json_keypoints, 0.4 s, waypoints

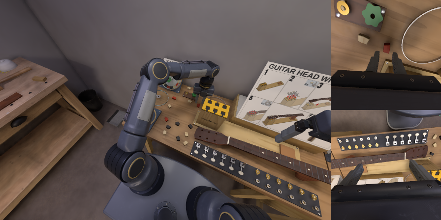R 298 -267 323, 0 0 -100, 0 100 0, 110. L 570 47 50, -14 -3 -99, 23 -97 0, 30. Base. Camera 38 30 650, 51 25 -82, 44 -90 0
{"right": {"points": [297.9, -267.2, 443.0, 297.7, -332.3, 323.1, 297.6, -202.3, 323.0]}, "left": {"points": [586.2, 50.3, 169.2, 575.7, 22.8, 50.3, 564.0, 71.0, 50.5]}, "base": [0.0, 0.0, 0.000]}

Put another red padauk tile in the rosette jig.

{"right": {"points": [297.7, -266.6, 443.2, 297.4, -331.7, 323.3, 297.3, -201.7, 323.2]}, "left": {"points": [588.8, 48.0, 163.4, 578.3, 20.3, 44.5, 567.4, 68.8, 44.5]}, "base": [0.0, -0.2, 0.000]}
